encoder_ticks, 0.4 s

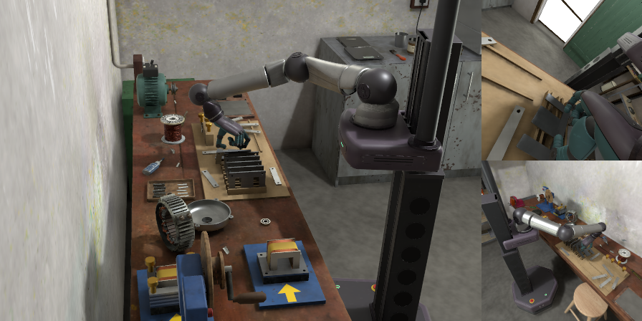R joints 52 96 76 60 -79 111 -172, 498 -228 56, 0 7 -100, -100 1 0, 28, tips 16 17 106, 16 76 107, 6 44 74, -10 40 66, -22 39 60. Torso joints 736. Base. Camera 387 1650 994, 4 -89 -46, -100 -5 2
2640,3138,2913,2726,1145,3311,86,28,16,17,106,16,76,107,6,44,74,-10,40,66,-22,39,60,736,0,0,2048

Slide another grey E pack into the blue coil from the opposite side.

2643,3232,3024,2705,1009,3358,86,28,16,17,106,16,76,107,6,44,74,-10,41,66,-21,39,60,736,0,0,2048
